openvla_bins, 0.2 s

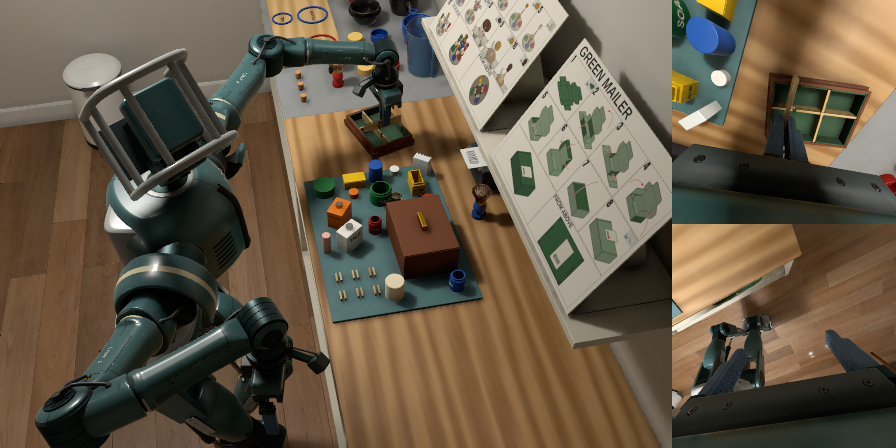R -101 291 1276, 4 69 73, -4 73 -68, 110. L 132 -282 2044, 4 69 72, -36 -66 66, 4. Base. Camera 2242, -4 -69 -73

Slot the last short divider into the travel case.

128 128 128 128 128 128 255 132 126 148 128 118 117 0 128 128 128
